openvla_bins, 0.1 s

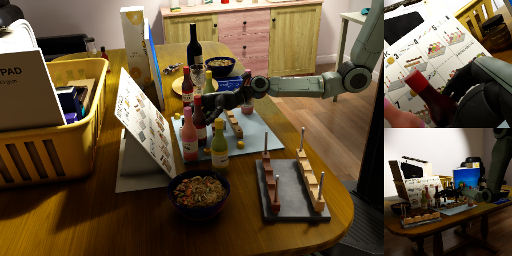R 26 -32 1233, -51 69 -51, -83 -22 52, 54, tips 19 20 149, 30 93 150, 8 93 150, -13 48 80. Base. Camera 666, -6 -88 -47

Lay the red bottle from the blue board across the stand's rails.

128 128 128 128 128 128 71 128 129 128 128 126 128 128 126 128 128 128 128 128 128 128
